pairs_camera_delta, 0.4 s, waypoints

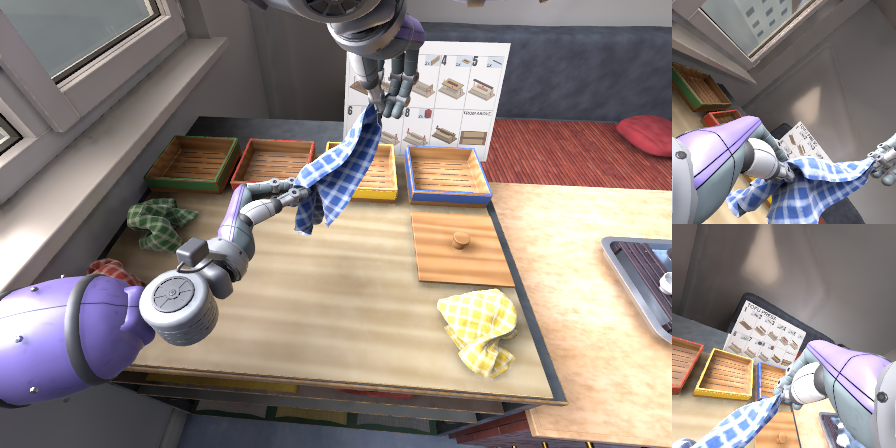R 55 -156 386, 10 53 85, 49 -77 42, 0, tips 12 51 123, 22 49 125, 2 51 127, -13 47 122. L -55 -51 447, 87 -34 36, 49 66 -56, 0, tips 16 -41 126, 22 -55 127, 5 -53 127, -13 -48 122. Base. Head 0 50. Camera 540, 0 -64 -77

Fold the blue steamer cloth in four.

R: position x=-18 y=-18 z=-21 rotation rx=-5.4 ry=+4.1 rz=-6.9 thumb thumb_x=+9 thumb_y=+36 thumb_z=-23 index index_x=-4 index_y=-26 index_z=-14 middle middle_x=+4 middle_y=-17 middle_z=-10 | L: position x=+3 y=-8 z=+6 rotation rx=+0.6 ry=+7.3 rz=+8.6 thumb thumb_x=+6 thumb_y=-49 thumb_z=-28 index index_x=-4 index_y=+30 index_z=-16 middle middle_x=+0 middle_y=+16 middle_z=-9 ring ring_x=+0 ring_y=+0 ring_z=+0 | base forward=+0 left=+0 turn_left=+0.0 | head pan=-0.1 tilt=+0.0
